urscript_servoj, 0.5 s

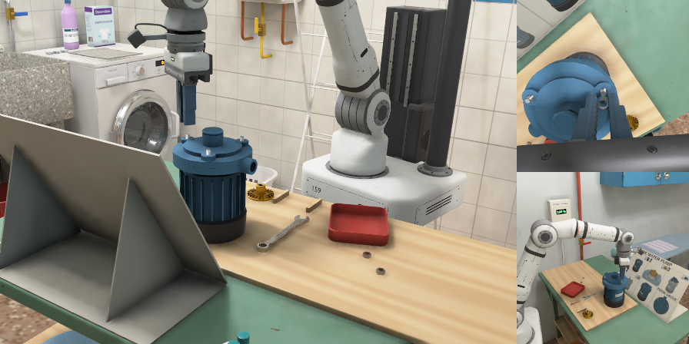R joints 0 23 82 0 75 -162, 619 -1 224, 0 0 -100, -32 -95 0, 12. Torso joints 422. Base. Camera 1234 792 493, -67 -66 -35, -71 71 3
servoj([0.0029, 0.4040, 1.4251, 0.0046, 1.3169, -2.8244])
rq_move(227)
set_torso([0.422])
set_base([0.000, 0.000, 0.0000])

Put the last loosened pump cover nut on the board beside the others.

servoj([-0.1178, 0.3172, 1.4313, 0.0000, 1.3940, -2.7464])
rq_move(255)
